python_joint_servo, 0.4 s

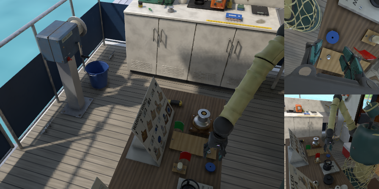R joints 150 19 34 130 -49 -44 -32, 530 -78 912, 0 -1 -100, 100 9 0, 64. Torso joints 510. Camera 654 686 1960, 24 -70 -68, -95 -32 0
arm.servo_j([2.617, 0.339, 0.593, 2.271, -0.855, -0.771, -0.560])
arm.gripper.move(0.064)
torso.move(0.510)

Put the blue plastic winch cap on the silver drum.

arm.servo_j([2.576, 0.268, 0.607, 2.281, -0.871, -0.691, -0.510])
